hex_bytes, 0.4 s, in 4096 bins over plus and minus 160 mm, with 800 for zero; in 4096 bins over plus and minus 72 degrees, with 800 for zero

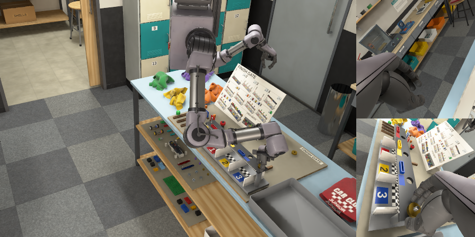R 417 1041 1164, 0 100 -2, 5 2 100, 33, tips 15 23 124, 23 71 125, 5 71 126, -11 40 66, -27 38 59. L 560 879 1850, 0 100 0, -100 0 1, 17, tips 15 -31 124, 22 -62 126, 5 -63 125, -11 -40 66, -27 -38 59. Base. Camera 1203, 2 57 82, 100 -4 0

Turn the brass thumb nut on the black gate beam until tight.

7FA8007F77F37FC69DA8A800800800800800800800800800800800800800800800800800800800800800D24800800800800800800800800800800800800800800800800800800
